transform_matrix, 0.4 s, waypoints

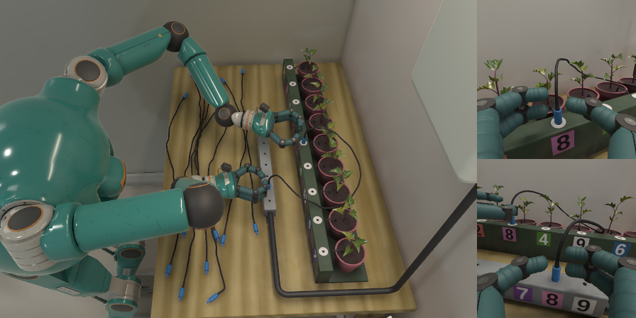R 562 40 81, 99 13 -5, 14 -98 14, 19, tips 0 -19 129, 12 18 130, -12 17 130. L 675 177 128, 95 -33 0, -32 -94 -12, 19, tips 0 19 130, 12 -17 131, -12 -17 130. Base. Camera 462 -614 1009, 2 62 -78, 100 -4 -1
right matrix: 0.034 0.136 0.990 0.562 0.147 -0.981 0.129 0.040 0.989 0.141 -0.053 0.081; gripper: 0.019; thumb: 0.000 -0.019 0.129; index: 0.012 0.018 0.130; middle: -0.012 0.017 0.130
left matrix: -0.035 -0.324 0.945 0.675 -0.113 -0.939 -0.326 0.177 0.993 -0.118 -0.004 0.128; gripper: 0.019; thumb: 0.000 0.019 0.130; index: 0.012 -0.017 0.131; middle: -0.012 -0.017 0.130
base: 0.000 0.000 0.000

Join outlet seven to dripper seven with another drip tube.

right matrix: 0.035 0.135 0.990 0.561 0.146 -0.981 0.128 0.039 0.989 0.140 -0.054 0.185; gripper: 0.018; thumb: 0.000 -0.018 0.129; index: 0.012 0.017 0.130; middle: -0.012 0.018 0.131
left matrix: -0.051 -0.598 0.800 0.652 -0.378 -0.730 -0.569 0.194 0.924 -0.332 -0.189 0.210; gripper: 0.018; thumb: 0.000 0.019 0.129
